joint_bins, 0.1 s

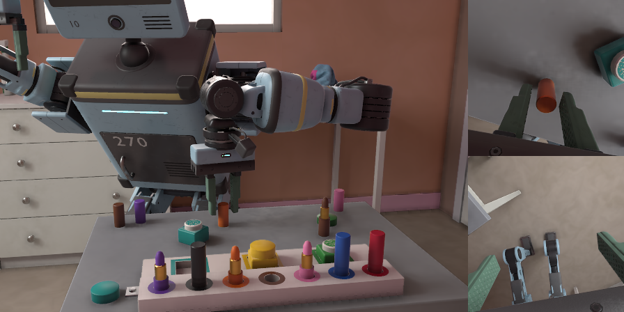R joints 163 35 -78 96 -57 115 -108, 455 -166 302, 0 0 -100, 0 -100 0, 110. L joints 131 65 -83 127 -84 96 -88, 440 282 38, 0 0 -100, 49 -87 0, 32. Torso joints 188. Base. Camera 1234 485 346, -94 -22 -25, -22 98 -1

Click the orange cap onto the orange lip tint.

128 128 128 128 128 128 128 255 127 128 128 128 127 127 128 75 128 128 128 128
